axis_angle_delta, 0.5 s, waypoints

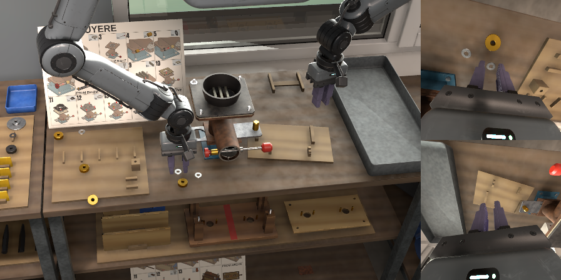R 98 -271 998, 0 0 -100, -24 97 0, 18. L 68 126 819, 0 0 -100, 1 100 0, 28. Base. Camera -1114 289 2075, 71 -15 -69, -17 -98 4

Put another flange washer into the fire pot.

right position: 0.0 0.0 0.0
left position: 0.0 0.1 -0.9; rotation: 0.14 0.13 -0.98 0.5; gripper: 1.6
base: 0.0 0.0 0.0
